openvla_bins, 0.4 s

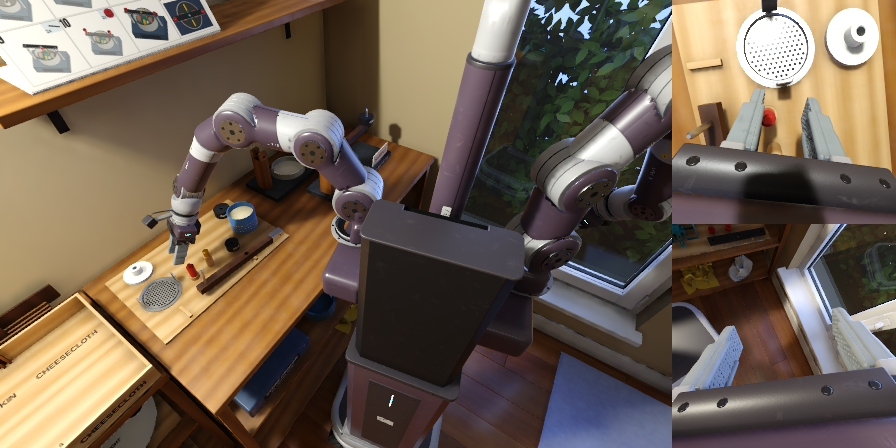R 576 -35 859, -13 4 99, 72 -69 12, 94. L -454 88 954, -36 81 46, -56 -58 59, 40. Base. Camera 848, -2 -70 -71

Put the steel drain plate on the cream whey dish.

128 128 128 128 128 128 255 81 175 99 126 98 100 108 128 128 128
